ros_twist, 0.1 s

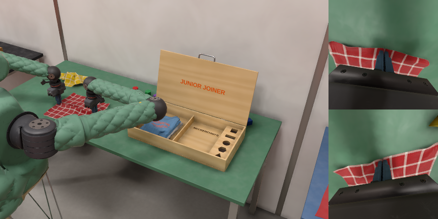R 662 48 13, 0 0 -100, -100 -7 0, 2. L 642 331 13, 0 0 -100, 100 6 0, 2. Base. Camera -533 -1178 1172, 70 43 -56, 52 -85 0

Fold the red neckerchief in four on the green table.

right_twist: {linear: {x: 0.005, y: -0.002, z: 0.084}, angular: {x: 0.00, y: 0.00, z: 0.00}}
right_gripper: {position: 0.004}
left_twist: {linear: {x: 0.005, y: 0.005, z: 0.083}, angular: {x: 0.00, y: 0.00, z: 0.00}}
left_gripper: {position: 0.004}
cmd_vel: {linear: {x: 0.000, y: 0.000}, angular: {z: 0.00}}
